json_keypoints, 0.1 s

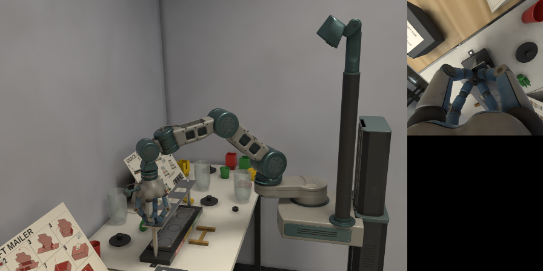R 592 339 175, 0 0 -100, 24 -97 0, 22, tips 0 -20 156, 20 0 157, 0 21 157, -21 0 156. Base. Camera 28 1516 851, 28 -92 -28, -96 -28 -4
{"arm": {"points": [592.0, 339.2, 295.3, 587.0, 359.5, 175.3, 597.0, 318.5, 175.4], "thumb": [0.0, -20.5, 156.3], "index": [20.2, 0.0, 157.0], "middle": [0.0, 20.7, 156.6], "ring": [-21.1, 0.0, 156.4]}, "base": [0.0, 0.0, 0.000]}

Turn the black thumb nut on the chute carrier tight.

{"arm": {"points": [591.9, 339.3, 297.2, 588.8, 352.9, 177.2, 595.1, 325.5, 177.2], "thumb": [0.0, -13.5, 153.3], "index": [8.2, 0.0, 152.0], "middle": [0.0, 9.7, 151.6], "ring": [-10.0, 0.0, 151.4]}}
